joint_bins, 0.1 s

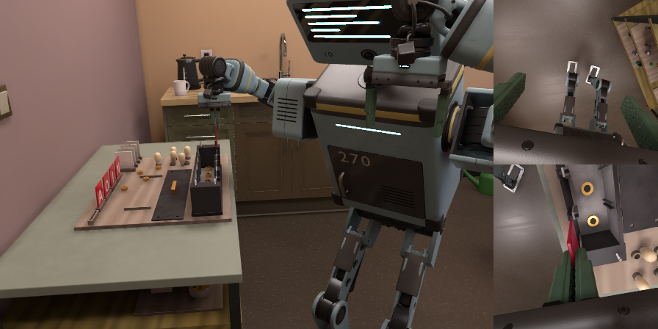R joints -54 46 112 128 103 -114 -47, 132 -561 186, 0 0 -100, 68 -74 0, 3. L joints 146 35 -72 103 122 -115 78, 400 161 354, 0 0 -100, 0 -100 0, 110. Torso joints 387. Base. Camera 1127 391 546, -73 -60 -34, -63 78 -3

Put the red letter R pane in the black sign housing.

126 127 128 129 128 131 127 1 128 128 128 128 128 128 128 255 128 128 128 128
